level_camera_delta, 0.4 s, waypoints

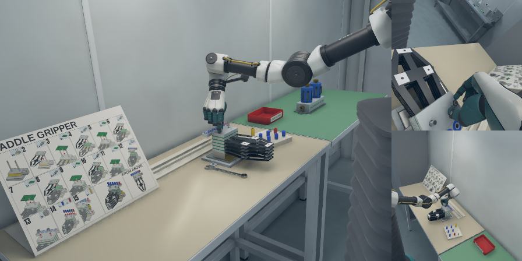R 62 415 1203, 0 100 0, -22 0 -97, 9, tips 15 30 125, 15 64 125, 6 44 74, -10 40 66, -21 39 59. Base. Camera 1394, -2 33 94, 100 7 0

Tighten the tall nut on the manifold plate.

R498501500500498500491t500507499i501492500m500500499r500500499l500500500 B500500500
